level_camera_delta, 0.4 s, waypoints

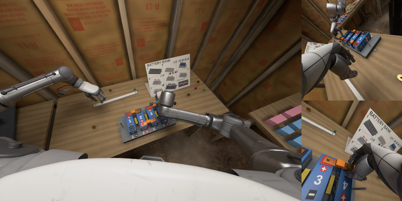R 60 636 417, 1 100 0, -13 0 99, 28, tips 15 28 134, 26 73 136, 7 73 135, -11 44 71. L -357 567 393, 0 100 0, -100 0 6, 28, tips 15 -28 135, 26 -73 135, 6 -72 135, -11 -43 71. Base. Head 5 55. Camera 761, 0 82 57, 100 0 0

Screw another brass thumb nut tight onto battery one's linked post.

R500498500500421501500t500500500i500500500m500500500r500500500 L499500500500500500501t500500499m500500500r500500500 B500500500 E501500
